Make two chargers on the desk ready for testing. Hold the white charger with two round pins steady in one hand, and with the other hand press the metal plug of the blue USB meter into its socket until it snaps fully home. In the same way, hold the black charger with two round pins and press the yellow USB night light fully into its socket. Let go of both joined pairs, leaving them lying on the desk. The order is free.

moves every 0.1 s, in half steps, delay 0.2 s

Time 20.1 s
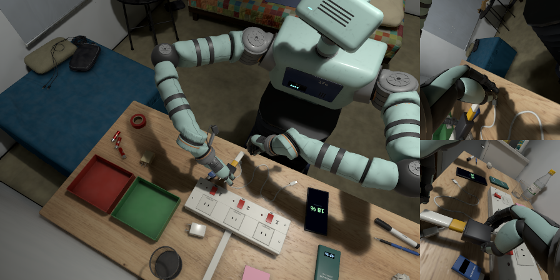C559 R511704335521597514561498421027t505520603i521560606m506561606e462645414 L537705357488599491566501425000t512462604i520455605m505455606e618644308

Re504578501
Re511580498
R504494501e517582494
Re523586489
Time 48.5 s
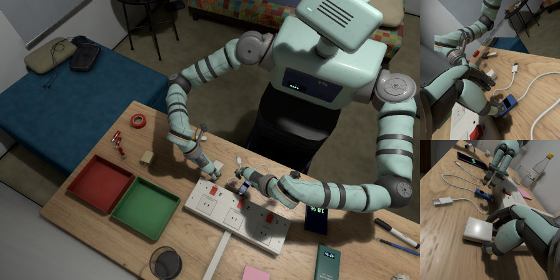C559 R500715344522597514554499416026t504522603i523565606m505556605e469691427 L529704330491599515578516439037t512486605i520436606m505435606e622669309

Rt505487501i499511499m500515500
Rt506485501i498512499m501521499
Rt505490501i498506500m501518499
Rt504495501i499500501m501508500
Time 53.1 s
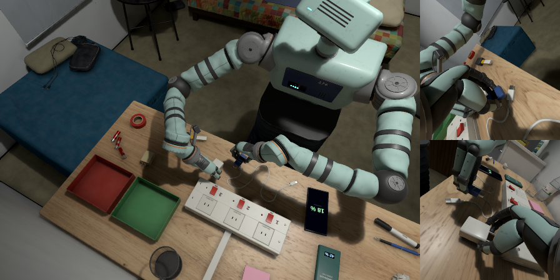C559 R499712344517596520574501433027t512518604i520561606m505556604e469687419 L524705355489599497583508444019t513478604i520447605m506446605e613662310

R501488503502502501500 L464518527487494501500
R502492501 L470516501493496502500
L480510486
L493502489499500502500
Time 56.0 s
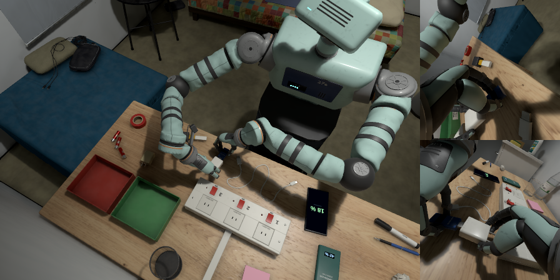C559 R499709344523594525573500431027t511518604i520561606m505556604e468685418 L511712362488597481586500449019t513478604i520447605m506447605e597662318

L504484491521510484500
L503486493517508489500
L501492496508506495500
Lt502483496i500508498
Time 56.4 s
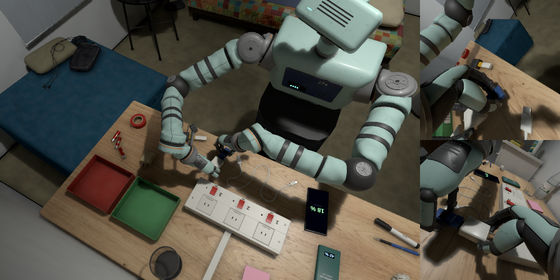C559 R499709344523594525572500431028t513518604i520561606m506556604e468685418 L511709361497600494582499443019t513478604i520447605m506447605e597661318

hold
hold
R502512501 L503512499
R502528501 L503528499
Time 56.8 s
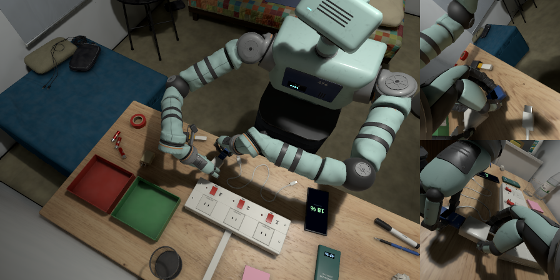C559 R499709344523594525573500431028t513518604i520561606m506556604e468685418 L511709360500600498580499441019t513478605i521447606m506446605e597661318

R504528501 L502530501
R504520501 L502522501
R503510503 L502510501
hold
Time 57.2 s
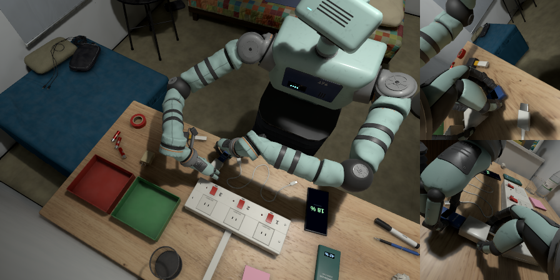C559 R499714344523594525573500431028t513518604i520561606m506556604e469687418 L511714360500600498581499441019t513478605i521447606m506446605e597665319

R502498501502500501500
hold
hold
Rt503519495i498486496m499495499 Lt501487496i498506498m499506497
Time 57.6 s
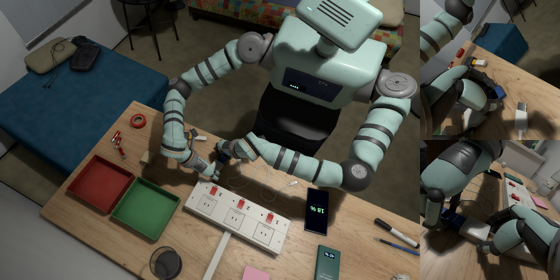C559 R499715344523594525573501431028t513518604i520561606m506556604e469688418 L511715360499600498581499441019t513478605i521447606m506446605e597666319

Rt504529490i498481494m499491497 Lt500496499i499502499m500502499
Rt504531489i498480494m499490497 Lt500501500i500499500m500499500
Rt504532488i498479493m500489496 Lt500501500i501499500m500499500
Lt500501500i501498500m500498500
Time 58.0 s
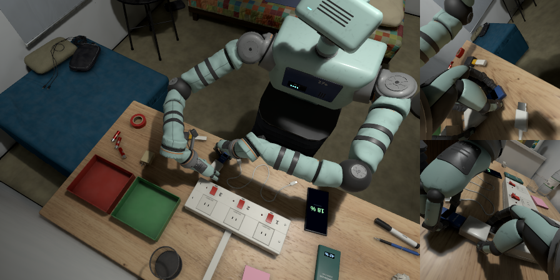C559 R499715344523594526573501431026t513519604i520560606m505555604e469688418 L511715360499600498581499441020t513479605i521446606m506446605e597666319

Lt500502500i500498500m500498500
Lt500505500i500493500m500494500
Lt500509500i499489500m500490500
Li499490500m500490500
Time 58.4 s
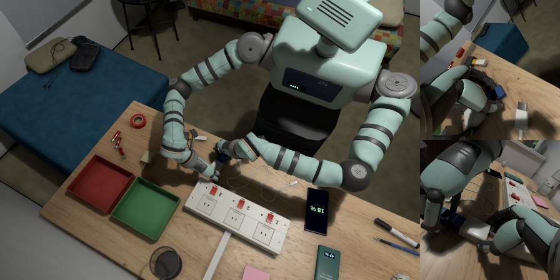C559 R499715344523594526572501431026t512519604i521560606m506555605e469688418 L511715360500600498581499441025t513481605i521444606m506443605e597666319

Lt499504500m500494500
hold
hold
hold
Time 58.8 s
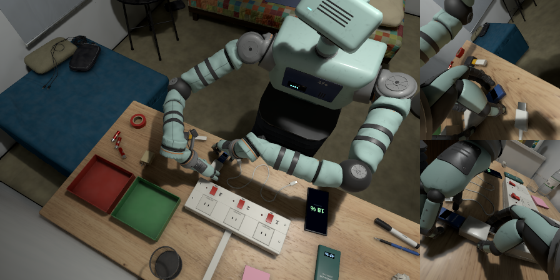C559 R499715344523594526572501431026t512519604i521560606m506555605e469688418 L511715360499600498581499441043t513489605i520433606m506433605e597666319

hold
hold
Rt506532488i496478493m499490496
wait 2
L504496501
L510492512
L519490524
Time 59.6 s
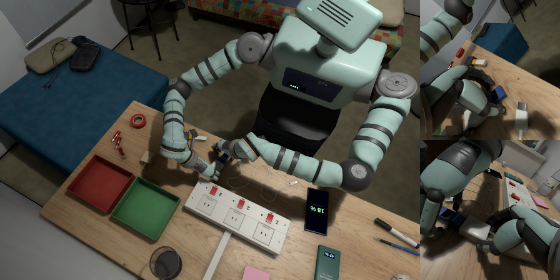C559 R499715344523594526573501431026t513519604i520560606m505554605e469688418 L511715360499600498581499441043t513489605i520433606m506433605e597666319

L524492533494502504500
L526496533490504509500
L525500531489504511500
L524504526490504509500
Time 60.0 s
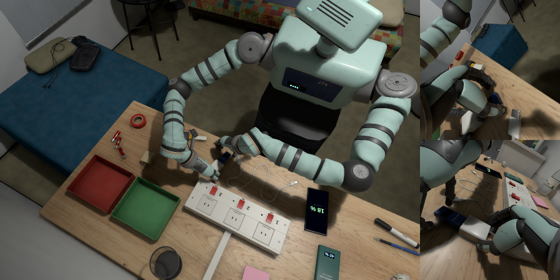C559 R499715344523594526573501431026t514519604i520560606m505554605e469688418 L514714364498600496580499440043t513489605i520433606m506433605e598665318

L516504515
hold
hold
Lt500495500i500503500m500503500
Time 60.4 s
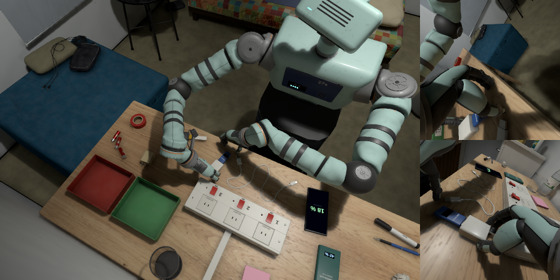C559 R499715344523594526573501431026t514519604i520560606m505554605e469688418 L518715369492599489579500438043t513489605i520433606m506433605e599665318

Lt500493500i500505500m500505500
Rt503532488 Lt500493500i500506500m500505500
Lt500494500i500506500m500505500
Lt500495500i500507500m500505500
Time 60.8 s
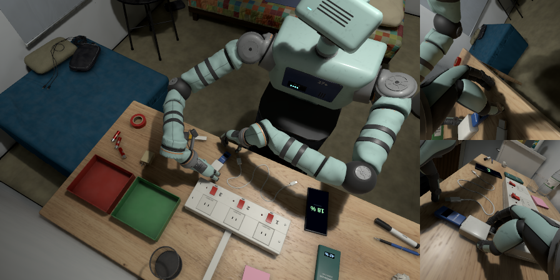C559 R499715344523594526573501431026t514519604i520560606m505554605e469688418 L518716369492599489579500438035t513484605i520436606m506436605e599665318

Lt500495500i500507500m500505500
Lt500495500i500507500m500505500
Lt500495500i500507500m500505500
Lt500494500i500507500m500505500
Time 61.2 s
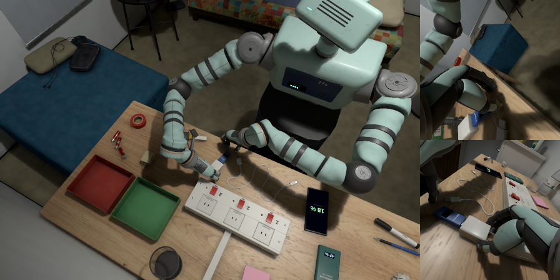C559 R499715344523594526573501431026t513519604i520560606m505554605e469688418 L518715369492599489579500438022t513478605i520444606m506442605e599665318

Lt500494500i500507500m500506500
Lt500494500i500507500m500506500
Lt500494499i499507499m500506499
Lt500494500m500506500
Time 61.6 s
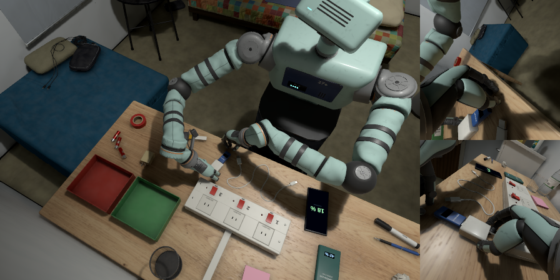C559 R499715344523594526572501431026t513519604i520560606m505554605e469688418 L518715369492599489579500438008t513471605i521453606m506449606e599665318

Lt500494500m500505500
Li500501500m500505500
Lt501491497i499504499m499504498
hold
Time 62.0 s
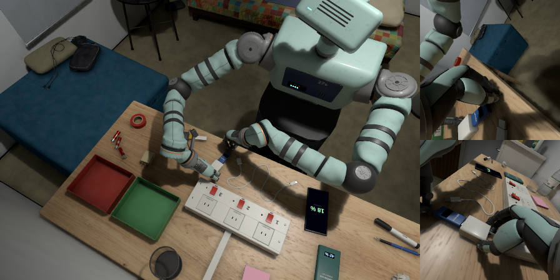C559 R499715344523594526572501431026t513519604i520560606m505554605e469688418 L518715369492599489579500438000t513466605i520458605m506456606e599665318

Lt500497498i500502499m500501499
Lt500497499i500502499
hold
Lt501495499m500502500
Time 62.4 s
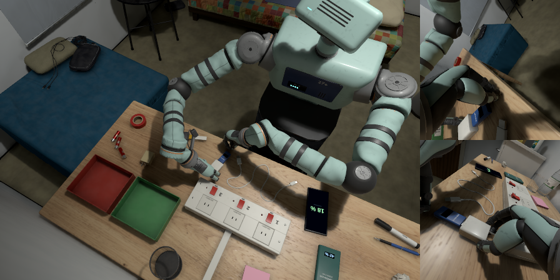C559 R499715344523594526572501431026t513519604i520560606m505554605e469688418 L518715369492599489579500438000t512465605i520459605m505457605e599665318

Lm500501500
Lt501496499
Li500499500
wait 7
Rt503532488m500491497
hold
hold
Lt500497498
hold
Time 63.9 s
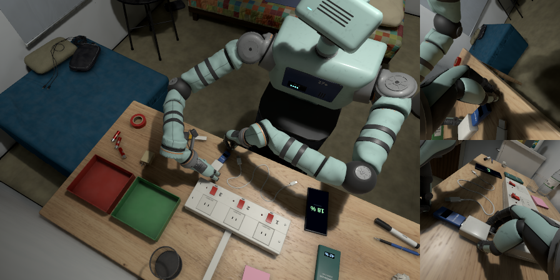C559 R499715344523594526572501431026t512519604i520560606m505554605e469688418 L518715369492599489579500438000t512465605i520460605m506457605e599665318

Lt500496498
Lt501494498m500502499
L501496496499500502500
L499496485499502502500t501494499
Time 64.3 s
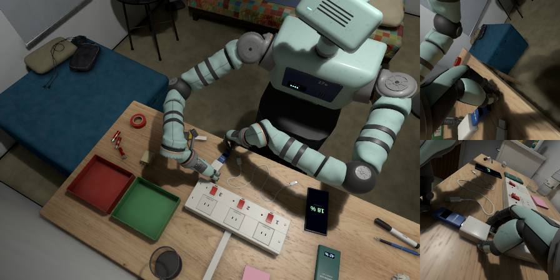C559 R499715344523594526572501431026t512519604i520560606m506554605e469688418 L518715369492599489579500438000t512466604i520460605m506457605e599665318

L497496480497504501500
L494496483
L490496486500500500500t501496499m499501500
L490498486
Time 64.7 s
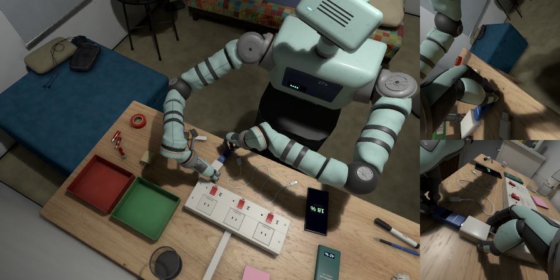C559 R499715344523594526572501431026t512519604i520560606m506554605e469688418 L517715366491599488578500437000t512465605i520460605m506457605e600665317

L489498483t500497499
R507498505500500500500 L488498481
Ri498481494m500487493 L487498478
L488498476t501497499
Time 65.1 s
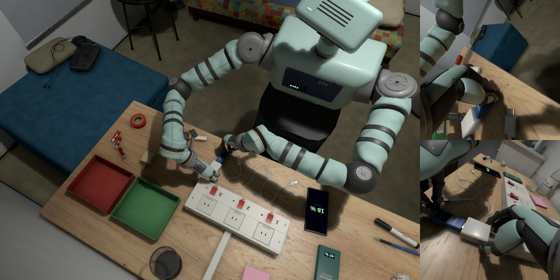C559 R498715343523594525572501431025t508520604i520560606m504556605e469688418 L515715364492599490577500437000t512465605i520460605m506454607e599665317

L491498479
Lt501496499
L500500489
L509500499t502496499
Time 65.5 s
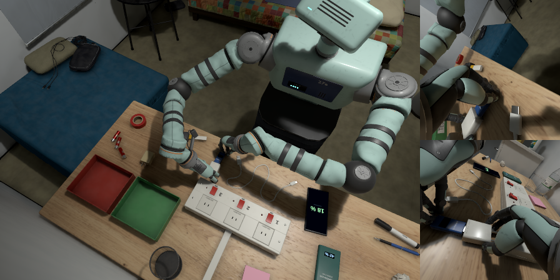C559 R498715342523594525572501430024t504522603i521561606m504558605e469688418 L513715363492599490577500436000t511465605i520460605m508448609e599665318

L517500511
L526498522m498510496
Rt508529489m500486495 L524498522
L514498514
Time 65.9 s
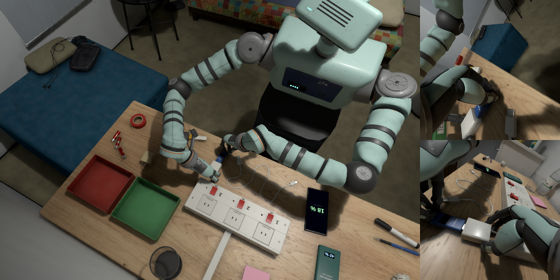C559 R499715343523594525572501430025t508522604i522561606m505556605e469688418 L516715365491599489577500437000t512464605i520459605m506454607e599665317

hold
hold
Rt506529488m500489494
hold
hold
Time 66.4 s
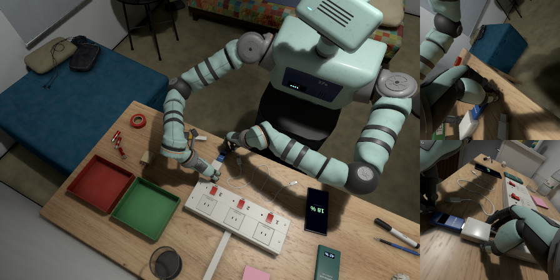C559 R499715344523594526572501431024t508521604i522561606m504555605e469688418 L518715367491599489578500437000t512464605i520459605m506456606e600665317

hold
Rt505529489
hold
hold
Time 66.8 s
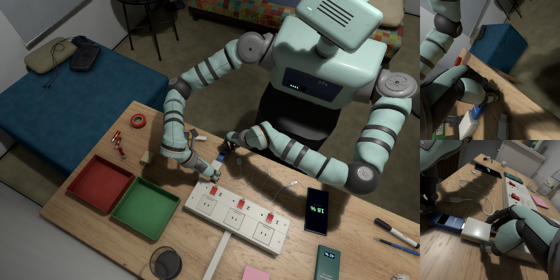C559 R499715344523594526572501431024t507522603i522561606m505555605e469688418 L518715367491599489578500437000t512464605i520459605m506456606e600665317

hold
hold
hold
hold
